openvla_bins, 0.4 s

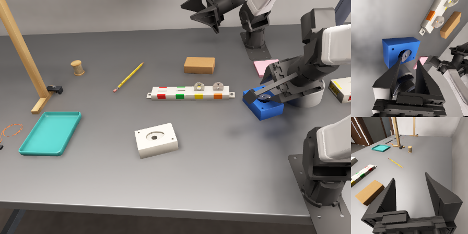R 44 -352 985, -88 47 -2, -38 -69 62, 75. L 224 -66 731, -5 16 99, -30 -94 13, 40. Camera 513, -9 -75 -66

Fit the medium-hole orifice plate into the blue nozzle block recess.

128 128 128 128 128 128 255 130 129 127 129 129 129 137
